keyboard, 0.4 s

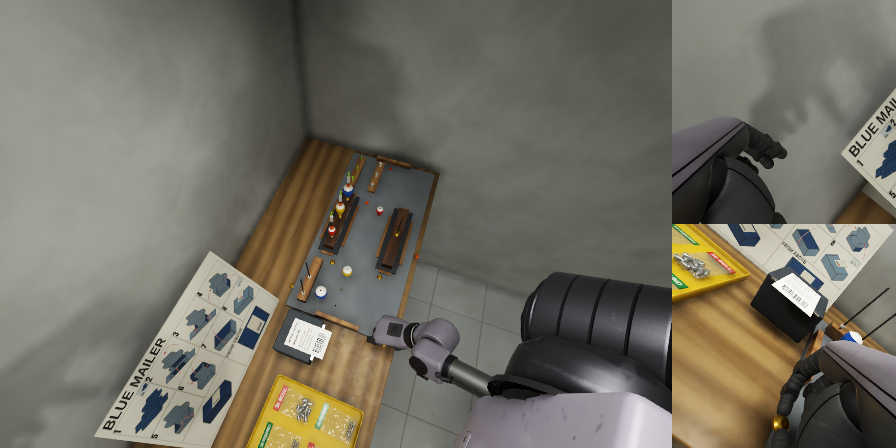R 137 949 145, 0 100 1, -95 0 32, 4, tips 16 31 109, 22 57 109, 5 44 69, -11 41 62, -27 38 56. L -434 591 -174, 0 100 0, 81 0 -58, 96, tips 15 12 123, 26 -105 124, 5 -106 125, -16 -106 122, -40 -102 103. Base. Head -54 60. Camera 987, 0 87 50, 100 0 0

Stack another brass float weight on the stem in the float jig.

R> d9 r76 w41 e4 x3
